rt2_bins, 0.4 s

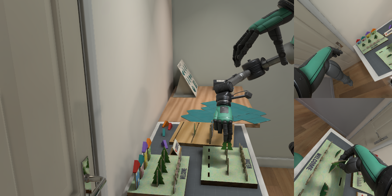R 403 76 137, -1 8 -100, 5 100 8, 0, tips 15 39 124, 24 54 125, 7 54 125, -10 43 56, -22 42 51. L 348 430 506, 0 0 -100, -100 -1 0, 96, tips 15 12 123, 21 -106 124, 4 -106 125, -13 -107 122, -28 -104 102. Base. Camera 485 1252 621, 20 -95 -25, -98 -20 -4

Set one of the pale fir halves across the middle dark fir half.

0 128 128 123 128 128 128 255 128 128 128 128 128 128 128 128 128 128 128 128 128 128 128 128 128 128 128 128 128 0 128 128 128 128 128 128 128 128 128 128 128 128 128 128 128 128 128 128
